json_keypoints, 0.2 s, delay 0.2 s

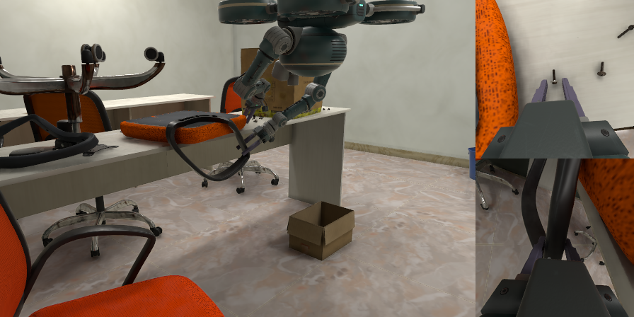R 226 208 674, 36 74 -57, 91 -15 39, 39. L 384 41 771, 58 1 -82, 1 -100 0, 30. Camera -1031 1351 1075, 72 -64 -25, -67 -74 -1
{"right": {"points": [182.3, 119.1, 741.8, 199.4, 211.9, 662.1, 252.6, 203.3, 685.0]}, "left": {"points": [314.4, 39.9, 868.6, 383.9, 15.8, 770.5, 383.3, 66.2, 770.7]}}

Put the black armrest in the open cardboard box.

{"right": {"points": [182.2, 118.0, 741.3, 203.6, 210.2, 663.6, 247.9, 203.1, 682.6]}, "left": {"points": [306.6, 43.9, 947.6, 374.3, 2.4, 848.6, 375.7, 84.8, 849.3]}}
